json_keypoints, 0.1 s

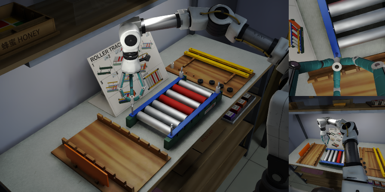R 630 136 970, 0 0 -100, -70 72 0, 15, tips 0 -13 199, 13 7 199, -12 7 199. Base. Camera -110 938 1815, 51 -61 -61, -77 -64 -1
{"arm": {"points": [629.3, 135.5, 1090.2, 641.7, 123.2, 970.2, 617.4, 148.2, 970.2], "thumb": [0.0, -13.4, 199.0], "index": [12.8, 6.8, 198.8], "middle": [-11.7, 6.8, 199.2]}, "base": [0.0, 0.0, 0.000]}

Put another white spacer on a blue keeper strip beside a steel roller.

{"arm": {"points": [629.7, 135.1, 1078.4, 636.9, 128.0, 958.5, 622.9, 142.5, 958.4], "thumb": [0.0, -6.0, 197.0], "index": [4.5, 1.8, 195.8], "middle": [-3.3, 0.3, 196.0]}, "base": [0.0, -0.1, 0.000]}
